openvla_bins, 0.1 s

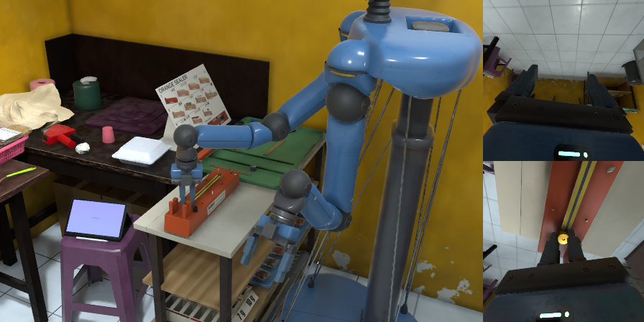R -173 126 1623, -2 89 45, 100 0 5, 19. L 52 264 1245, -37 93 -3, 78 29 -55, 94. Base. Camera 932, 2 -89 -45

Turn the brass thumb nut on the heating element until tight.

128 128 128 127 165 147 1 128 128 128 128 128 128 255 128 128 128
